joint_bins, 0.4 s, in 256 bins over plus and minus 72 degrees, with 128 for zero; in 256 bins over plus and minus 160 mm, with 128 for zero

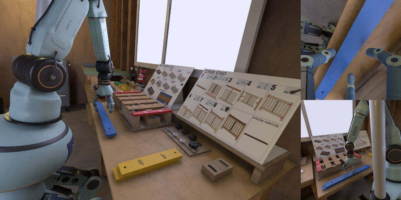R joints -39 11 141 -22 20 58, 209 189 38, 0 0 -100, 100 2 0, 74, tips 0 -45 147, 39 23 147, -39 23 147. Torso joints 158. Base. Camera 88 -610 340, 45 85 -28, 89 -45 8

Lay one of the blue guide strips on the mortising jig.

128 131 128 125 125 131 132 128 128 128 128 128 128 128 128 128 128 128 128 128
